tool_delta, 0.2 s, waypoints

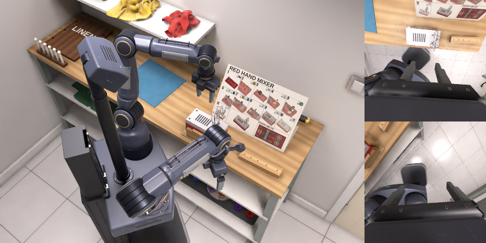R 89 1138 652, 0 100 0, 29 0 -96, 110. L 72 1121 1016, 0 100 0, 81 0 -59, 51. Base. Camera 1484, -2 79 62, 100 2 0

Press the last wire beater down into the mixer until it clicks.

R500500500500500500500 L474467487500500500516 B500500500
